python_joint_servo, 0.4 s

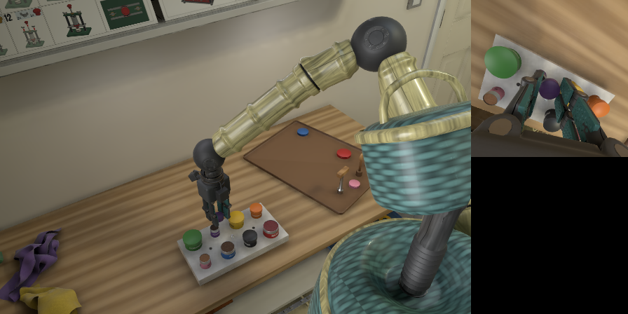R joints 133 -1 54 106 -48 -53 57, 581 197 103, 1 0 -100, 35 -94 1, 31. Torso joints 517. Camera -194 346 949, 75 -21 -63, -32 -94 -7
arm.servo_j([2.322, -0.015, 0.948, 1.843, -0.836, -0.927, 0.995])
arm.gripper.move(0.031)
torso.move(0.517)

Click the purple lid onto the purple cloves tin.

arm.servo_j([2.318, -0.053, 0.955, 1.830, -0.827, -0.908, 1.015])
arm.gripper.move(0.022)
